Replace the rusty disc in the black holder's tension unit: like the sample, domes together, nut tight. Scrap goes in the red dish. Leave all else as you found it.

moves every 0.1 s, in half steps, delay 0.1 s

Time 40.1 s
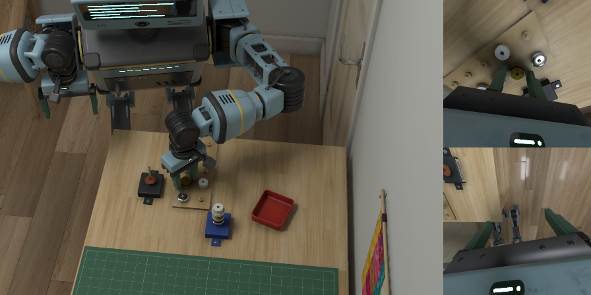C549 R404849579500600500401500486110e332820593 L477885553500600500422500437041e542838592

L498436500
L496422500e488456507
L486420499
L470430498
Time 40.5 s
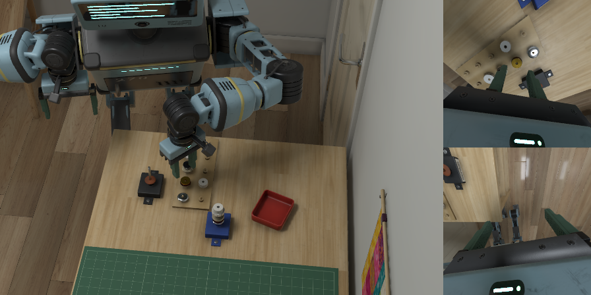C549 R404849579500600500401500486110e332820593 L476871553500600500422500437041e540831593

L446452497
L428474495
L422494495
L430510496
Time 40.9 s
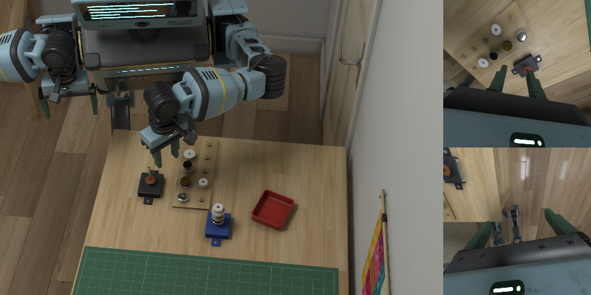C549 R404849579500600500401500486110e332820593 L461862552500600500422500437041e525825590

L450530497
L470548498
L488560499
L498564500e512526495
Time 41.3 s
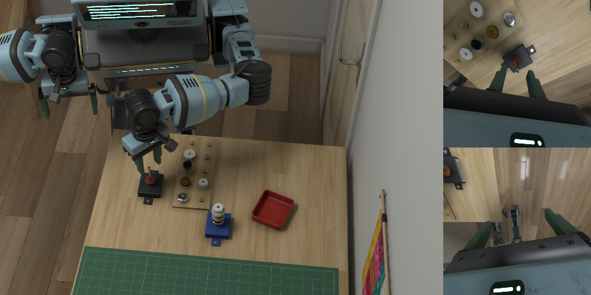C549 R404849579500600500401500486110e332820593 L453871552500600500422500437041e520830587

L502558500
L500546500
L500526500
L500510500
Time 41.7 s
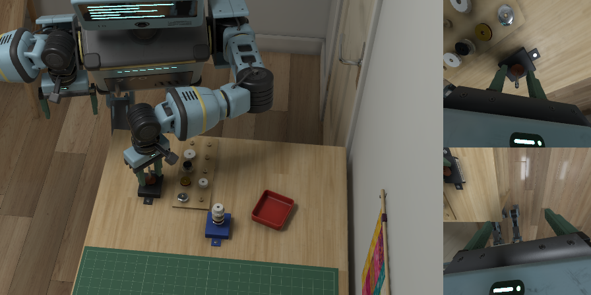C549 R404849579500600500401500486110e332820593 L454881551500600500422500437041e521833587

hold
hold
L500500500500500500460
L500500500500500500460
L500500500500500500461
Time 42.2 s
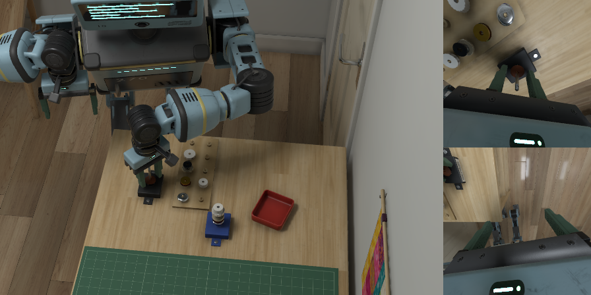C549 R404849579500600500401500486110e332820593 L454881551500600500422500437039e522834586

hold
L500494500
L500474500
L500456500
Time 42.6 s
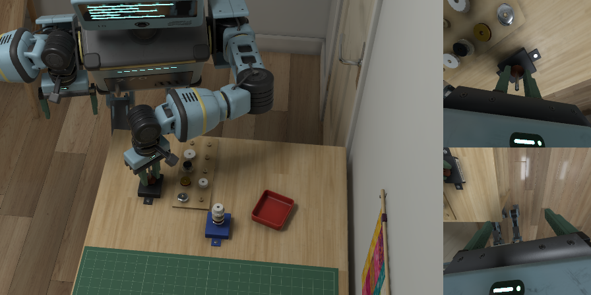C549 R404849579500600500401500486110e332820593 L454881551500600500423500437027e522834586

L500468500
hold
hold
hold
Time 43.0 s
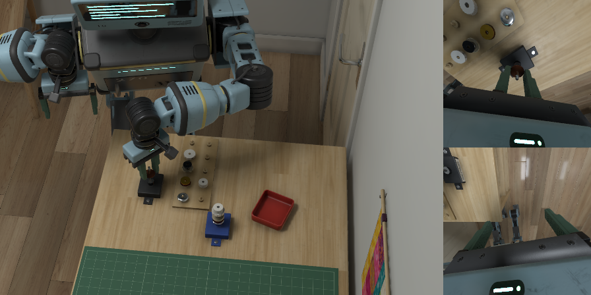C549 R404849579500600500401500486110e332820593 L454875551500600500422500437027e521831587

L500504500
L500522500
L500538500
L500532500
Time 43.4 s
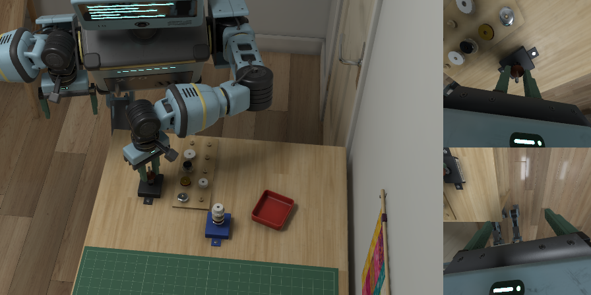C549 R404849579500600500401500486110e332820593 L454878551500600500423500437027e521832587

L500518500500500500510
L500506500500500500505
hold
L500500500500500500462
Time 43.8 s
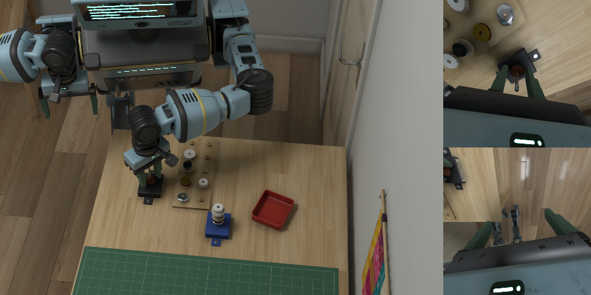C549 R404849579500600500401500486110e332820593 L454882551500600500422500437032e522834586

hold
hold
hold
L500494500
L500474500
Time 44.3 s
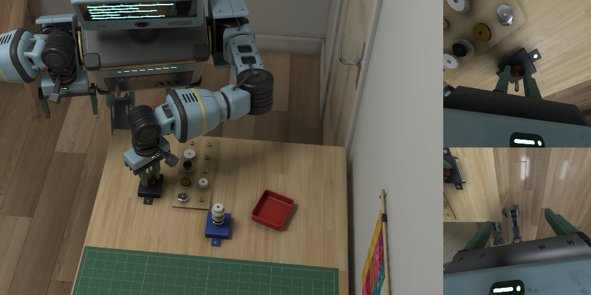C549 R404849579500600500401500486110e332820593 L454882551500600500423500437027e522834586

L500454500
L500466500
L500488500
hold
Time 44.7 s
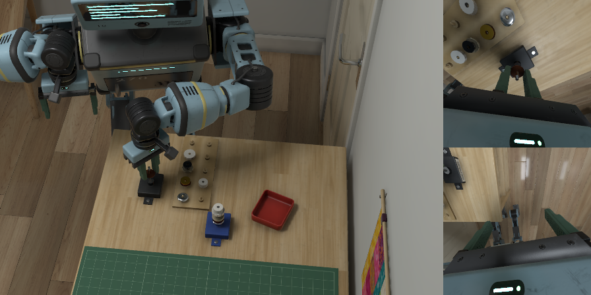C549 R404849579500600500401500486110e332820593 L454875551500600500422500437027e521831587

hold
L500522500
L500542500
L500536500
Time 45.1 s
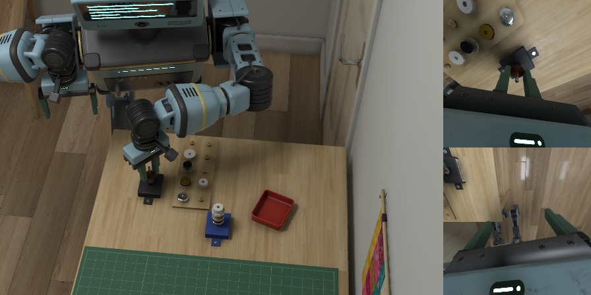C549 R404849579500600500401500486110e332820593 L454878551500600500422500437027e521832587

L500518500500500500510
L500504500498500500505
L500502500
hold
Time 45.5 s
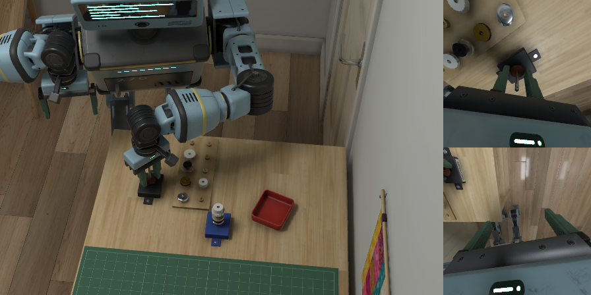C549 R404849579500600500401500486110e332820593 L454881551500600500422500437032e522835586

hold
L500500500500500500467
hold
hold
hold
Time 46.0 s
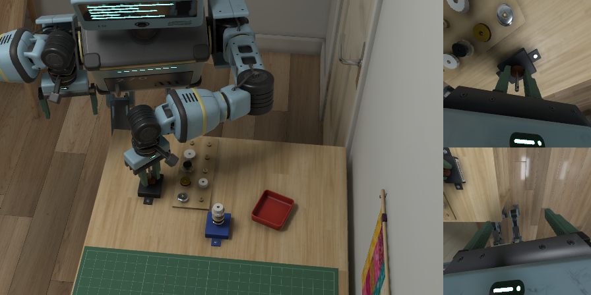C549 R404849579500600500401500486110e332820593 L454882551500600500422500437027e522835586

L500486500e500486504
L500460500
L500456500
L500478500
hold
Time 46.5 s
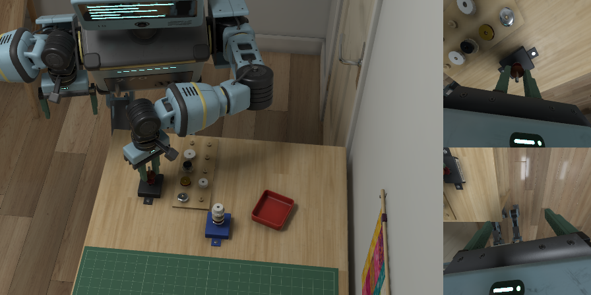C549 R404849579500600500401500486110e332820593 L454875551500600500423500437027e521831587

hold
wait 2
L500482500
L500462500
L502444500
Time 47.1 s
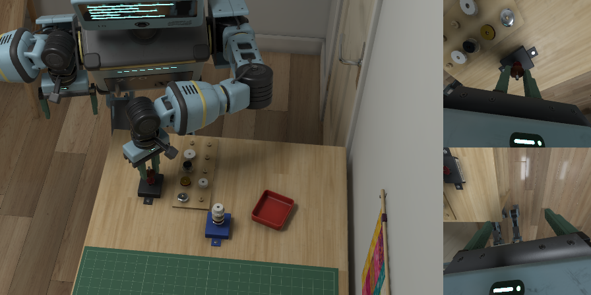C549 R404849579500600500401500486110e332820593 L454872551500600500422500437027e520829588

L506440498
L522454493
L543474489
L567490482
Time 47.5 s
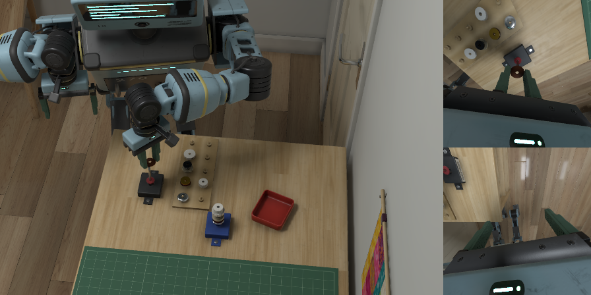C549 R404849579500600500401500486110e332820593 L456862551500600499422500437027e520825589

L585498479
L594502478502500500500
L598502476e561502520
L598500474e557502522
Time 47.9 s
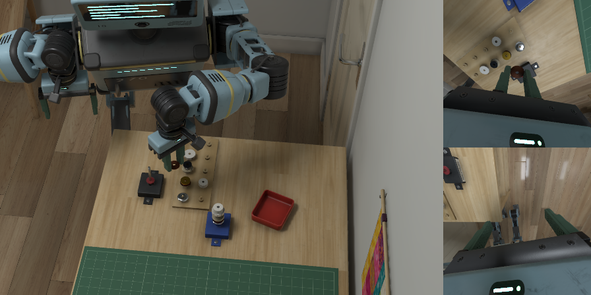C549 R404849579500600500401500486110e332820593 L475861546500600500422500437027e535826592

L598498474
L598502476
L598502476
L598500476
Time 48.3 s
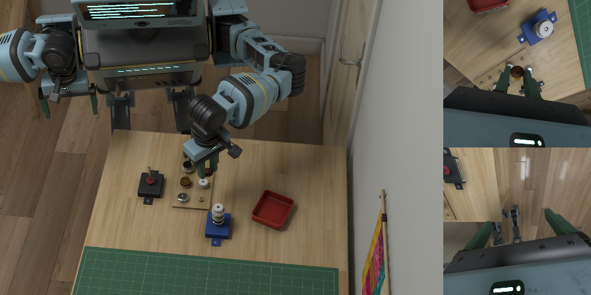C549 R404849579500600500401500486110e332820593 L494861541500600500422500437027e544828596

L598500474
L598502474
L596504476
L587514479
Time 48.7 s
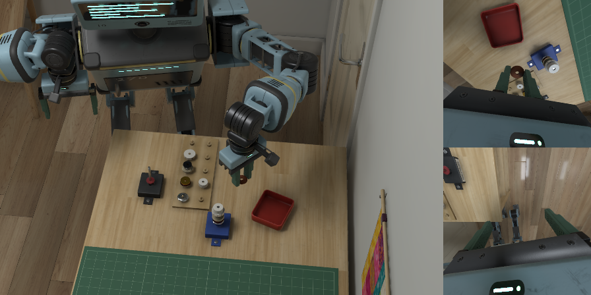C549 R404849579500600500401500486110e332820593 L518861534500600500422500437027e552830600

L571530482
L547550487
L528566494
L510566499e518522507
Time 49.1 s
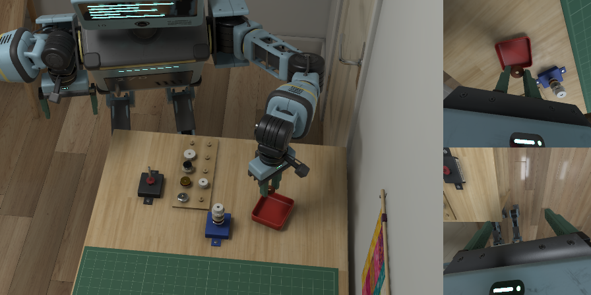C549 R404849579500600500401500486110e332820593 L531867531500600500422500437027e555834601

L502556500e512518503
L498534500
L500520500
L500510500
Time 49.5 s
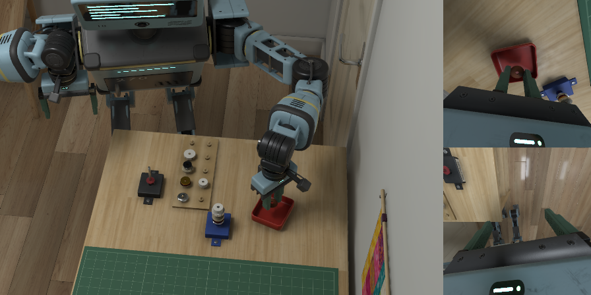C549 R404849579500600500401500486110e332820593 L532879531500600500422500437027e558838602

hold
hold
L500514500
L500528500
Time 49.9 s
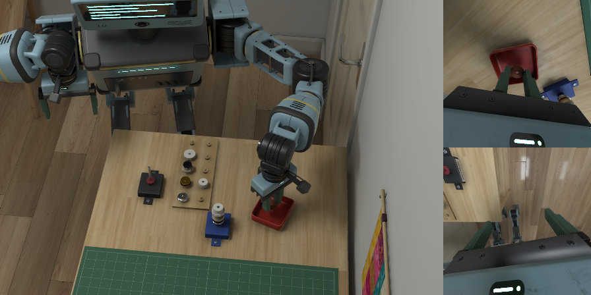C549 R404849579500600500401500486110e332820593 L532881531500600500422500437027e559840602

L502536500
L500532500
L500522500
L500512500500500500510
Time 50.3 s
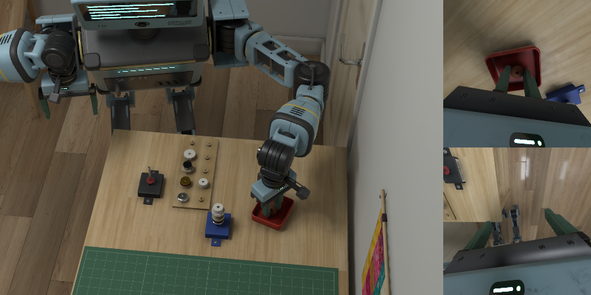C549 R404849579500600500401500486110e332820593 L532887531500600500422500437027e560842602

L500506500500500500507
hold
L500504500
hold
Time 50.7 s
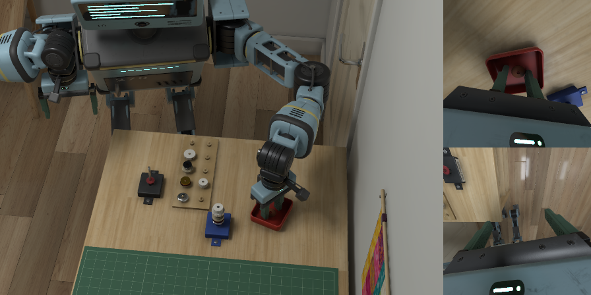C549 R404849579500600500401500486110e332820593 L532888531500600499422499437034e560843602

hold
L500484500
L500462500
L498432500
L496414500
L486410501
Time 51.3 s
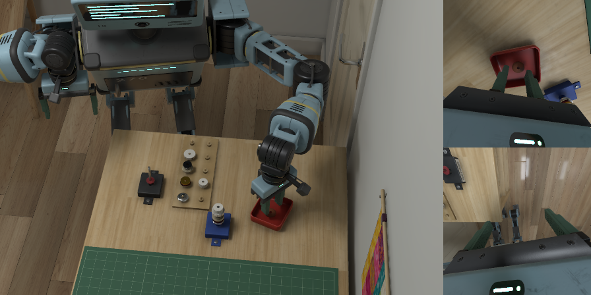C549 R404849579500600500401500486110e332820593 L532880531500600500422500437034e559839602

L472420504502500500507
L447444509
L425466511
L409484514e473482490
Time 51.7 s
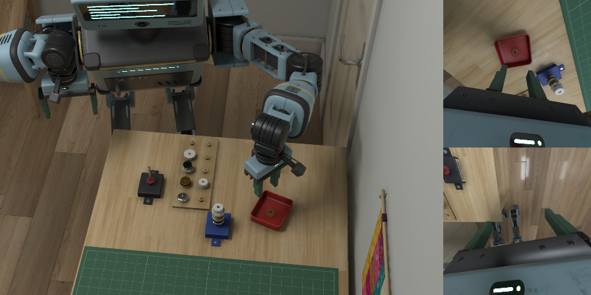C549 R404849579500600500401500486110e332820593 L526864532500600500422500437041e553832600

L401494516
L397500517
L399502518
L401500516
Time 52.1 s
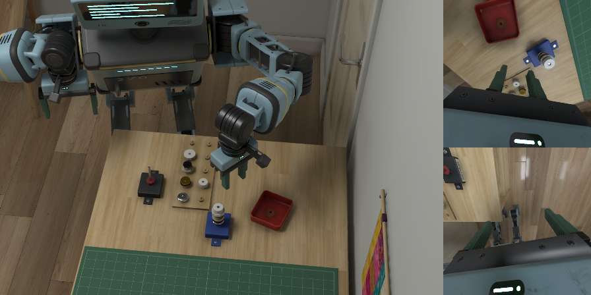C549 R404849579500600500401500486110e332820593 L505862535500600500422500437041e546829596

L401502516
L409514514498500502500
L423528513
L445546509500500500500
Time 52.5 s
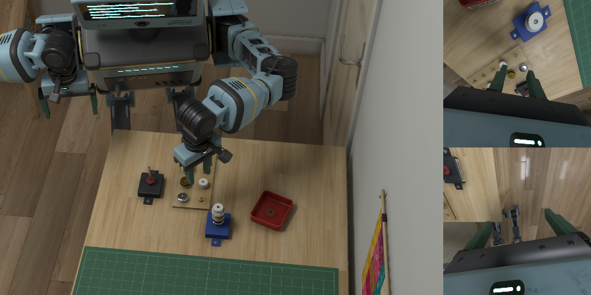C549 R404849579500600500401500486110e332820593 L484863539500600500423500437041e536828592

L468560504e491518491
L486570503e504524494
L496568502e510532495
L500560500
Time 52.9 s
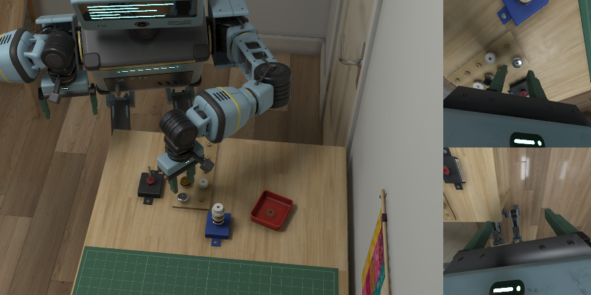C549 R404849579500600500401500486110e332820593 L475875541500600500423500437041e533833590

L502552500
L500530500
L500514500
hold
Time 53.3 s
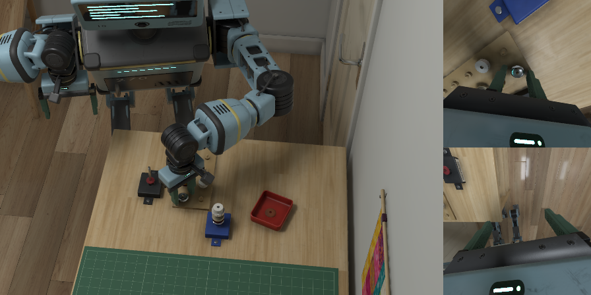C549 R404849579500600500401500486110e332820593 L475886541500600500423500437041e535838589

hold
L500500500
hold
L500500500500500500460
L500500500500500500460
L500500500500500500460
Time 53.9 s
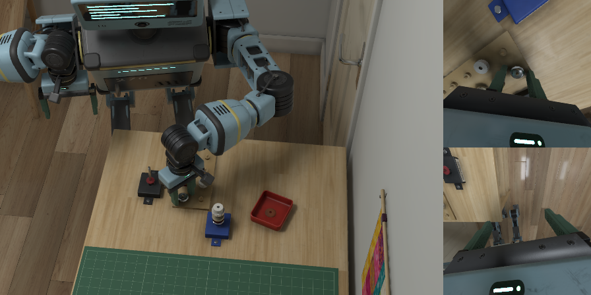C549 R404849579500600500401500486110e332820593 L475886541500600500423500437041e535839589

L500500500500500500472
L500496500
L500478500
L498456500
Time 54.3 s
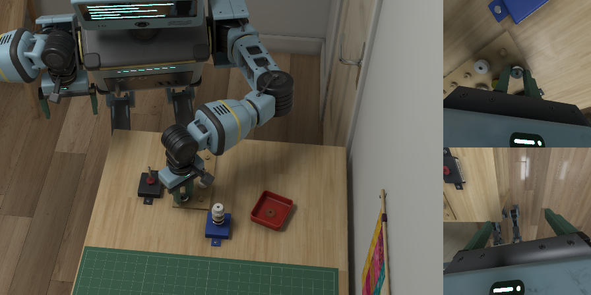C549 R404849579500600500401500486110e332820593 L475886541500600500423500437027e535839589

L496430502
L492414505
L475422512
L452440523
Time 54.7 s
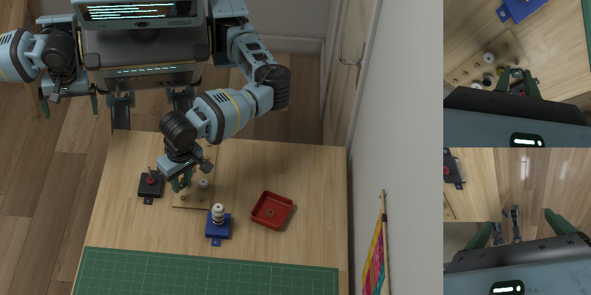C549 R404849579500600500401500486110e332820593 L474872541500600500423500437027e532832590

L432468532
L419488537
L428500535
L448504527
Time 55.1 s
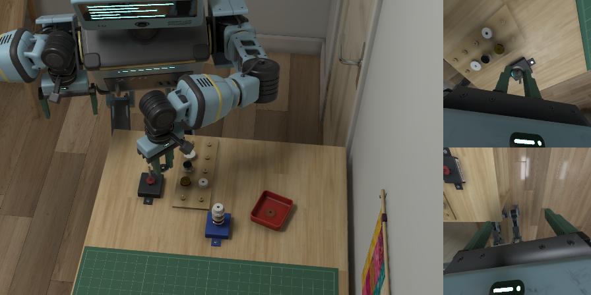C549 R404849579500600500401500486110e332820593 L461864548500600500423500437027e523827589

L473510514e486494499
L492516503e498498500
L500512498e502506498
L500508498e502508498
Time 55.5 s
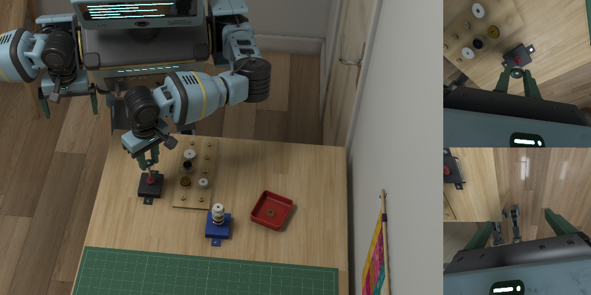C549 R404849579500600500401500486110e332820593 L454866551500600500423500437027e519826588

L500504500e502502500
L500502500
hold
hold
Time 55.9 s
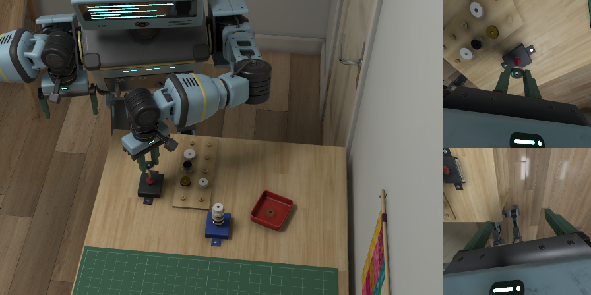C549 R404849579500600500401500486110e332820593 L454867551500600500423500437027e520827588

L500504500500472500500
L500508502500440500500
L500512502498416500500
L500514500498402500500
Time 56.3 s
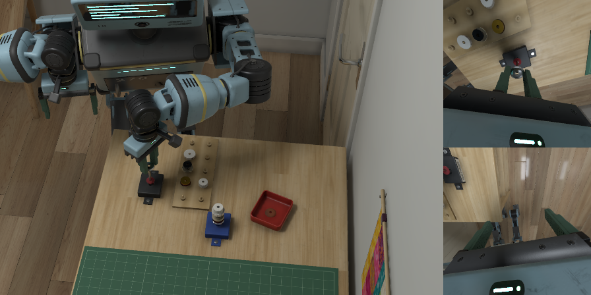C549 R404849579500600500401500486110e332820593 L454868551500600500444500417027e520827588

L500516500500404500500
L500516500500422500500e502490504
L500514500500480500500
L500510500500538500500
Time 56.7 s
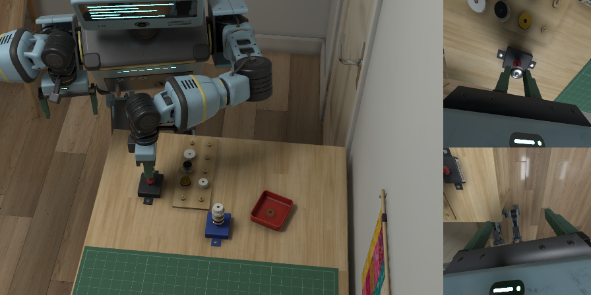C549 R404849579500600500401500486110e332820593 L454872551500600500502500400027e520825589

L500506500500574500500
L500504500500590500500
L500502500502596500500
L500502500502588500500
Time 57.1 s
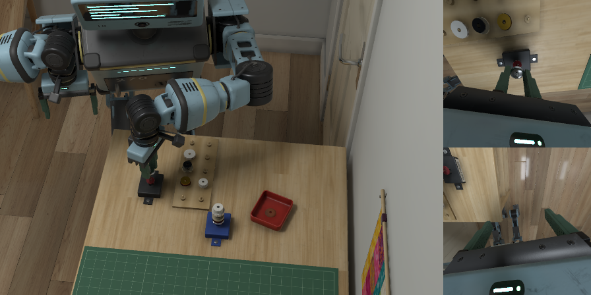C549 R404849579500600500401500486110e332820593 L454873551500600500448500414027e521828588

L500500500500556500500
hold
hold
L500500500500500500500
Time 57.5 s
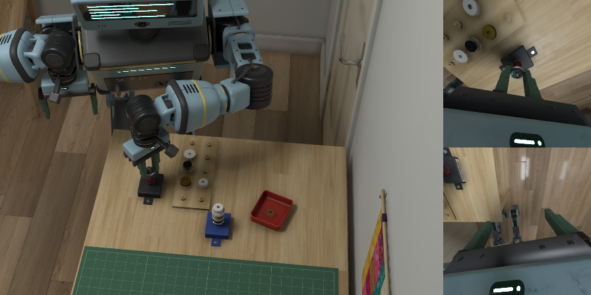C549 R404849579500600500401500486110e332820593 L454873551500600500423500436027e521831587

L500502500
L500516500
L500530500
L500538500
L498536500e504510498
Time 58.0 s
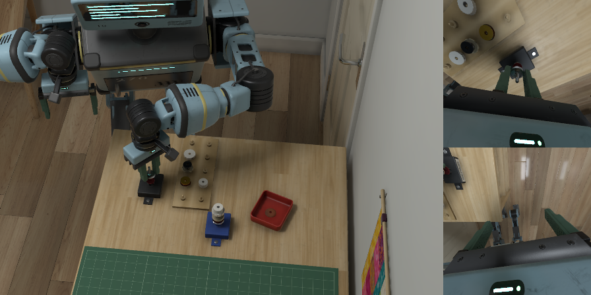C549 R404849579500600500401500486110e332820593 L454877551500600500423500436027e521832587

L498524500
L500510500500500500514
hold
hold
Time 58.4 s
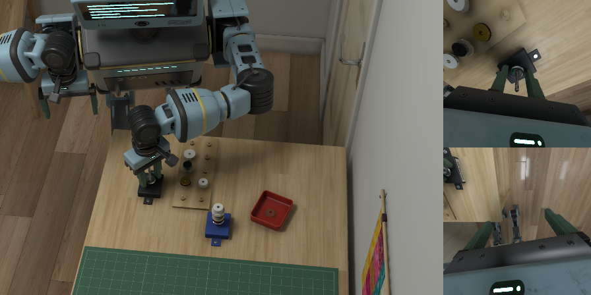C549 R404849579500600500401500486110e332820593 L454882551500600500423500437041e522834586

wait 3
L500482500
L500460500
L500436500
L502424500
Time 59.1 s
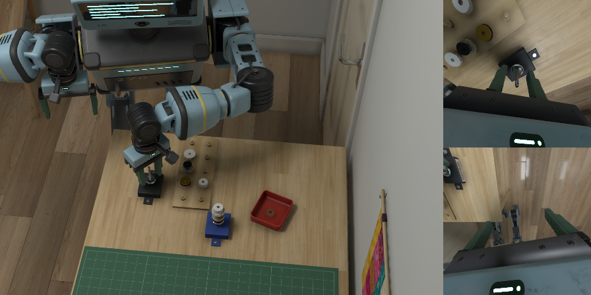C549 R404849579500600500401500486110e332820593 L454878551500600500423500436041e521832587

L512430501
L526446502
L552470503
L572490505
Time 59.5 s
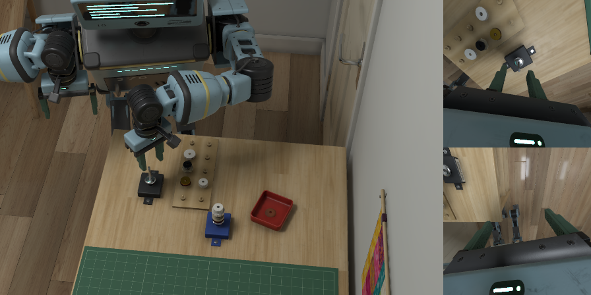C549 R404849579500600500401500486110e332820593 L458862551500600500423500437041e524825590

L580510505
L574526505
L554546503e555524514
L530560502e534524506
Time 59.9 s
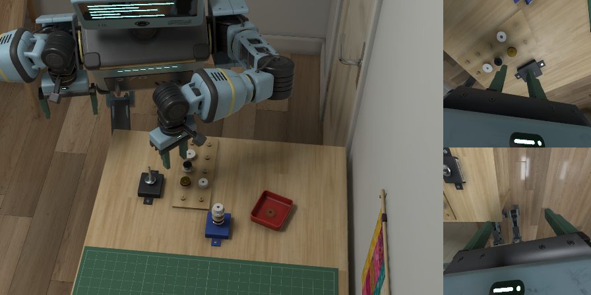C549 R404849579500600500401500486110e332820593 L472864552500600500423500437041e536828592

L512566501
L504566500
L500562500
L500550500
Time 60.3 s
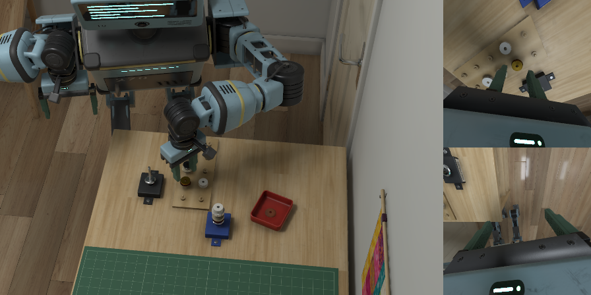C549 R404849579500600500401500486110e332820593 L477878553500600500423500437041e541834592

L498530500
L500514500
hold
hold
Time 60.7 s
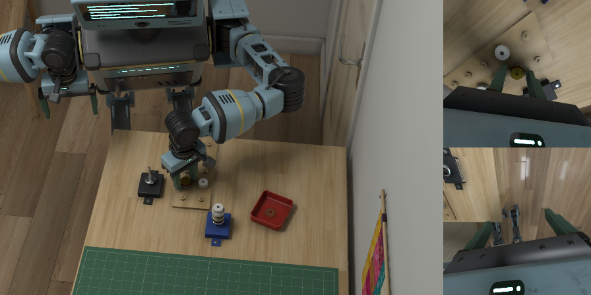C549 R404849579500600500401500486110e332820593 L476886553500600500423500437041e542838592

hold
L500500500500500500460
L500500500500500500460
L500500500500500500468
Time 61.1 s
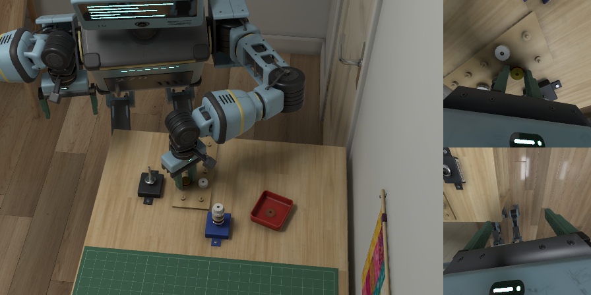C549 R404849579500600500401500486110e332820593 L477886553500600500423500437028e542838592

hold
L500488500
L500468500
L498442500
